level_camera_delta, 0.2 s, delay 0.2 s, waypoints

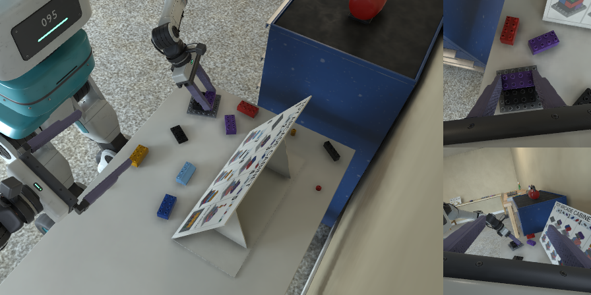R -215 697 498, 59 7 80, 73 37 -57, 128. L -3 1026 911, 48 87 -9, -18 -1 -98, 63. Base. Camera 1824, 3 82 57, 100 -4 0

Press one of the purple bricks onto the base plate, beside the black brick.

R500500500 L500505500501502501490
